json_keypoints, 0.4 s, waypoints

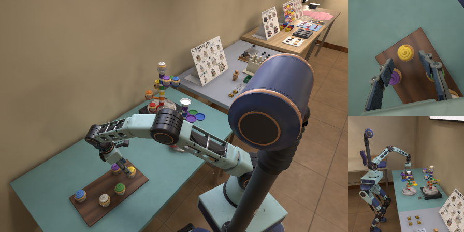R 440 362 96, 0 -34 -94, -100 0 0, 66. Base. Camera -244 498 996, 66 -39 -64, -48 -88 4
{"arm": {"points": [439.9, 402.9, 209.2, 483.1, 362.0, 96.5, 397.5, 361.7, 96.3]}, "base": [0.0, 0.0, 0.000]}

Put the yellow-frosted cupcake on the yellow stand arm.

{"arm": {"points": [440.6, 385.7, 162.9, 483.8, 345.0, 50.2, 398.2, 344.7, 50.0]}, "base": [0.1, -0.1, 0.000]}
